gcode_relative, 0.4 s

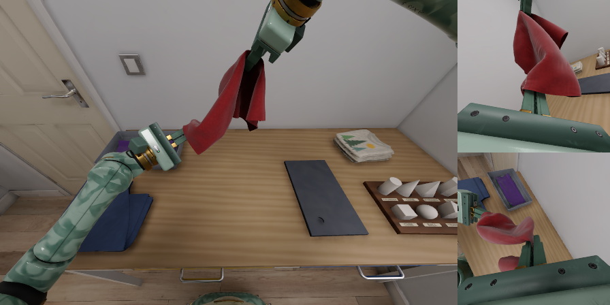R 534 -45 485, 50 39 -78, 86 -31 40, 2. L 491 96 333, 62 -77 11, -50 -50 -71, 2. Base. Head 0 46. Camera 146 0 599, 70 0 -72, 0 -100 0

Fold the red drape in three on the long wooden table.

T1 G91 G1 X-6.7 Y-12.9 Z-28.6 A4.0 B0.4 C5.1 S3.7
T2 G91 G1 X-1.5 Y15.6 Z23.1 A11.6 B7.8 C3.7 S5.2
